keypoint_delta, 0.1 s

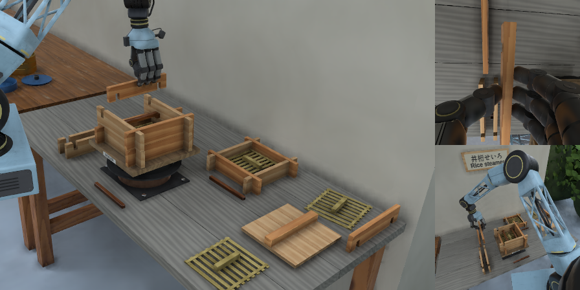R -219 613 1649, 8 99 -7, 66 -10 -75, 9, tips 0 -18 176, 30 14 178, 0 14 179, -30 15 178. Base. Camera 847, 3 46 89, 100 -6 0

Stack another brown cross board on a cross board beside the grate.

R504453442504500491492501504t500515494i500492497m500492497r500494497 B500500500
